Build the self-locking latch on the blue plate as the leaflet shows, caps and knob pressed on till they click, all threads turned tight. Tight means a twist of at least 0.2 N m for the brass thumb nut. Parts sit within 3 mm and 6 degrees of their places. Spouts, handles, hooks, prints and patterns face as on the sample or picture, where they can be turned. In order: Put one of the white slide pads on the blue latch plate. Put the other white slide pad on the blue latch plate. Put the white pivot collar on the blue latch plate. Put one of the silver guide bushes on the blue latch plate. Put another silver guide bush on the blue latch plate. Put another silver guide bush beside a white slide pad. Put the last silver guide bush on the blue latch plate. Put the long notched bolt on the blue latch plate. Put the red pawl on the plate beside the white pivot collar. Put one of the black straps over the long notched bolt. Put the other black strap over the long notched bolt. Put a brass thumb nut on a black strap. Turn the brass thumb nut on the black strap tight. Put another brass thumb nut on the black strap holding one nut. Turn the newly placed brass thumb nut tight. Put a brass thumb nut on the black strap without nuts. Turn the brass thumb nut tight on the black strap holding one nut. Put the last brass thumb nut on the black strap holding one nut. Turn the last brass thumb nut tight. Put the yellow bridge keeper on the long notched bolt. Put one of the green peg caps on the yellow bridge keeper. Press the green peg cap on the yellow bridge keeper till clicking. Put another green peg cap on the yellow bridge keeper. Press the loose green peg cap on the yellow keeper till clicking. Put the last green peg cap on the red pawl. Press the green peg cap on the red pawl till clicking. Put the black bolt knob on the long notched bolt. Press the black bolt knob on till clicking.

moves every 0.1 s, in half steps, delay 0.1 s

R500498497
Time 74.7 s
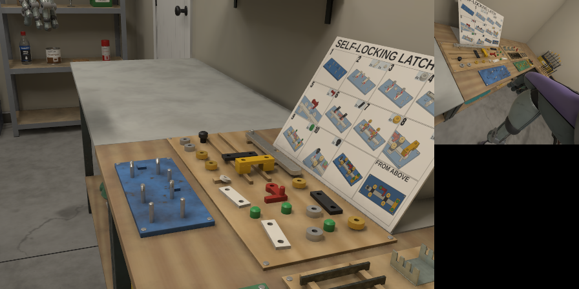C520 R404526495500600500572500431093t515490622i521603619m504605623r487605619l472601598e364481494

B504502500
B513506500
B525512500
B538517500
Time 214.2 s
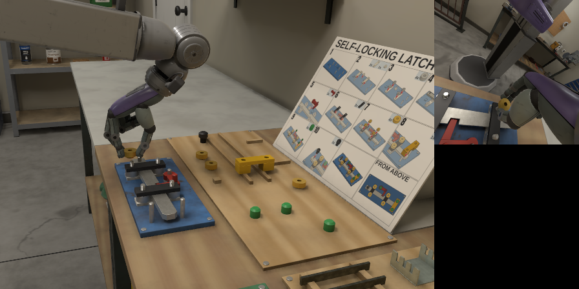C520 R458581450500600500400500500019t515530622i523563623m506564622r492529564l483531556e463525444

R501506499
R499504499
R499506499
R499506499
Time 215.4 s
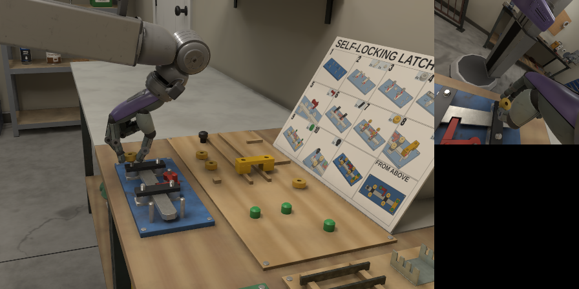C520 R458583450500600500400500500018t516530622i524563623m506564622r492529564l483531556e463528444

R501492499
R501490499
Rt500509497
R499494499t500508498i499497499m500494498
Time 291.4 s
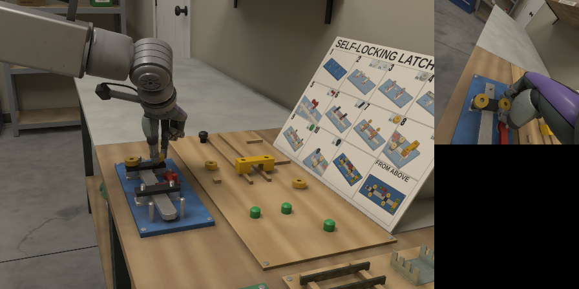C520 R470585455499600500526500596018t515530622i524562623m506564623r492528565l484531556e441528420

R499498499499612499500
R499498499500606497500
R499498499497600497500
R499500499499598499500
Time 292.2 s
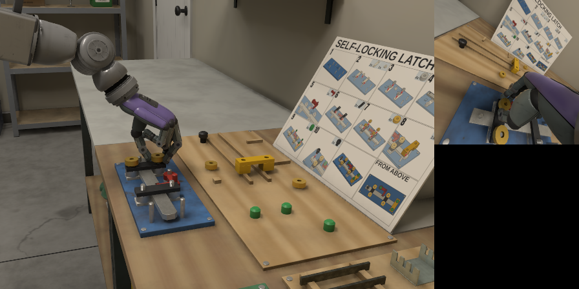C520 R471585455499600502600501498018t514530621i524563623m505565623r492528565l484531556e422527439

R500498497497618500500
R500498497496620502500
R499498499496620502500
R499498499497620503500
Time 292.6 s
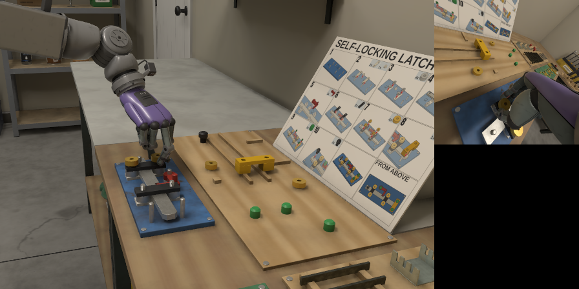C520 R471585455501600502569501428018t515530621i524563623m505565623r492528565l484531556e428528457

R499498499499618501500
R499498499500618503500
R499498499499616501500
R499498499500606503500
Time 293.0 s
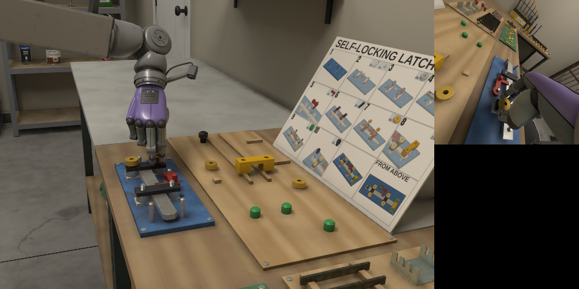C520 R471585455501600501496501400018t515530621i524563623m505565623r492528565l484531556e447529468

R499498499500590503500t500508498i499495499m501495498
R499498499500564503500t500503499i500498499m500498499r500500499
R499498499500542500500t500499500i500501500m500501500r500500501
R499498499500520500500r499500500
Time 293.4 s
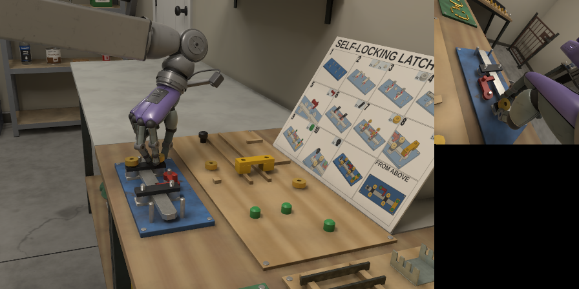C520 R471585455500600500439500421019t515529622i524563623m506565623r492528565l484531556e463529466

Rt500499500i499501500m500501500r500500499
Ri500501500m500501500r500500499
Rt500497500i500503500m500503500
Rt500496500i500504500m500504500
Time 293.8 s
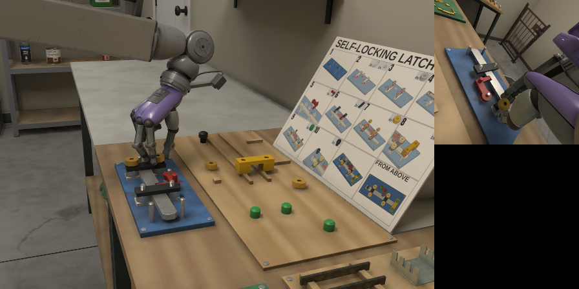C520 R471585455500600500432500427024t515527622i524566623m506567623r493528565l484531556e465529465

hold
R499498499500496500500t500499500i500504500r500500503l499500506
R499498499500488500500i500502500r499502507l499500505
R499498499500472500500r499502507l499501510
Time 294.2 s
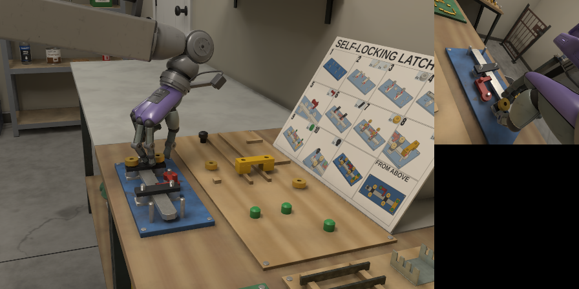C520 R471585455500600500434500425030t515525622i524570623m506570623r492528568l483530560e465529466

R500498500501448499500r499501505l500501505
R500498500500424500500r499502505l500501505
R499498499500402500500r500502504l500502504
R497498500500390500500r500501503
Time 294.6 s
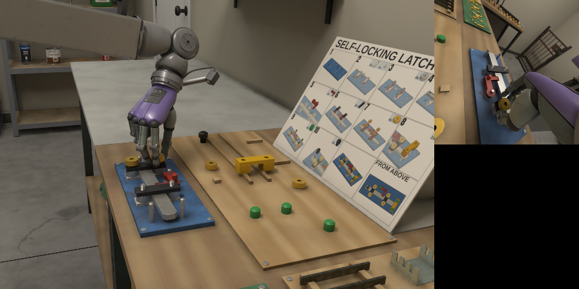C520 R471585455499600500466500406030t515525622i524570623m506570623r491530574l482531566e458529468

R497498500501382499500r500501503l500501502
R497498500500380497500l500500502
R497498497500380497500
R497498497500382497500l500500502
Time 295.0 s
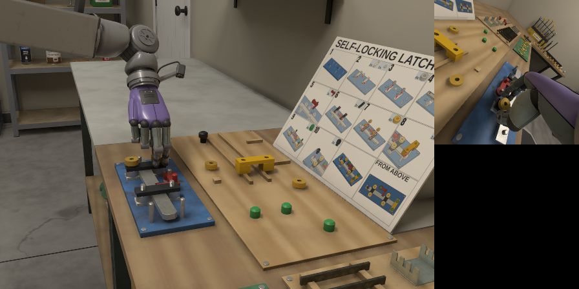C520 R471585455499600500542500409030t515525622i524570623m506570623r491531578l482532569e438528465

R499498499501382499500
R499498499501382499500
R497498497501382499500l500500501
R497498497501384499500
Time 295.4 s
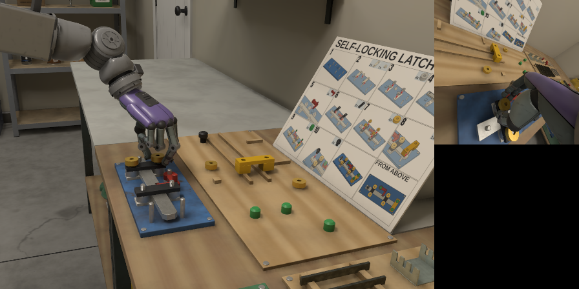C520 R471585455499600499594501466030t515525622i524570623m506570623r491532579l482532570e424528450

R497498497503390500500
R500498497504398498500
R500496497504402498500
R500496497504402498500
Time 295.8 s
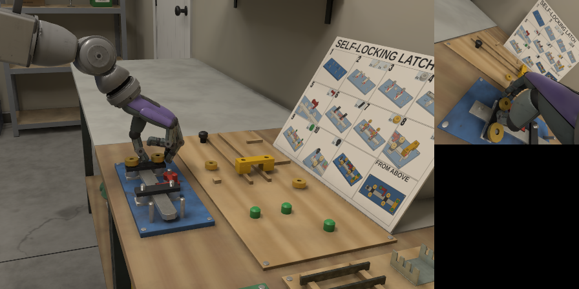C520 R470585455499600499590501544030t515525622i524570623m506570623r491532579l482532570e425527430

R500498497503398500500
R500498497503390500500
R501498499503384500500
R501496499504382501500
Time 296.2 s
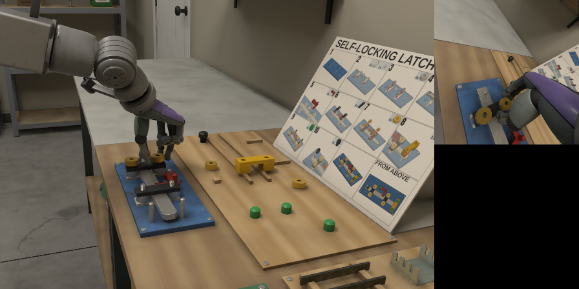C520 R470585455500600498547501588030t515525622i524570623m506570623r491532579l482532570e434528422

R501496499503380503500
R500496497501382501500
R501498499500380503500
R501498499500380503500
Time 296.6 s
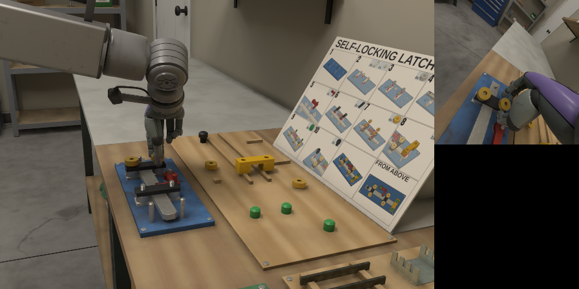C520 R470585455502600500462501592030t515525622i524570623m506570623r491532579l482532570e460528424

R501498499500380503500
R499498499500380503500
R499496499500388503500
R500496500497398503500
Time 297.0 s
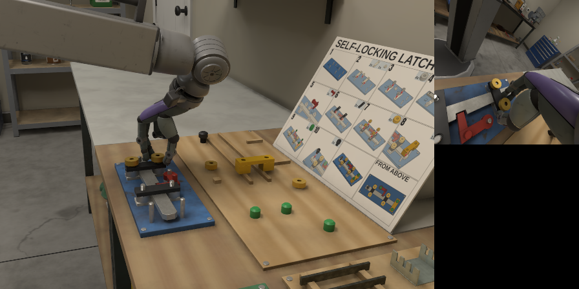C520 R470585454501600501408501538030t515525622i524570623m506570623r491532579l482532570e474529438

R500496500499418501500t500503500i500497500m501495499
R500498500499442501500t500505500i500495500m501494499
R499498499499466501500i500495500m500494500
Rt500504500i500495500m500495500
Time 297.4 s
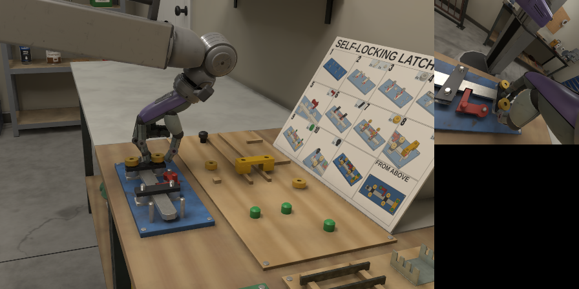C520 R471585455500600501400500498023t515528622i524567623m507566623r491532579l482532570e475529448

Rt501500500m500499500
Rt501505498m500498498r500499498l501500500
Rt501510497i499497499m500496498r500499496l501499497
Rt500509497l502499496
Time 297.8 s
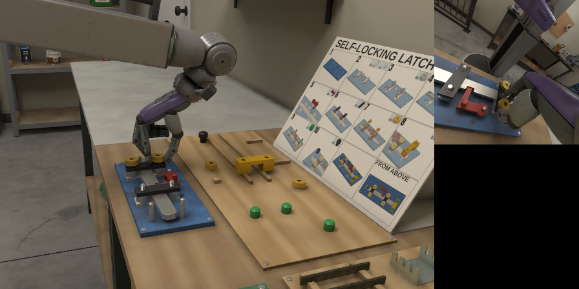C520 R471585455500600500400500495021t515529622i524564623m506565623r491531578l482532570e475529450

R499498499500510500500t500507498r500499496
R499498499500522500500t500508498i499497499m500495498r500499496l502499496
R499498499500546500500r500499496l501499496
R499498499501568499500r500499496
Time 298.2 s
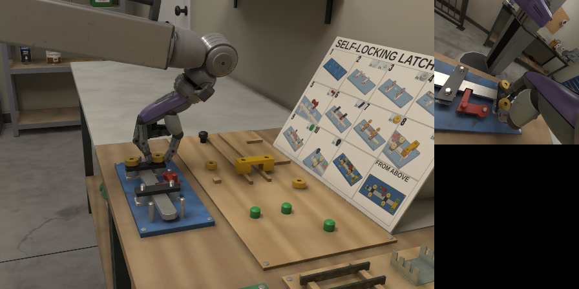C520 R471585455500600500400500509020t515529621i523564623m507565623r492530573l484530564e476529447

R499498499501592499500r500499496l501500497
R497498500501608499500i500496499r500499496l501500497
R499498499500618500500t501509497m499494498r500499496
R499498499500618500500t501511497i499495499m499493498r500499496l500500498
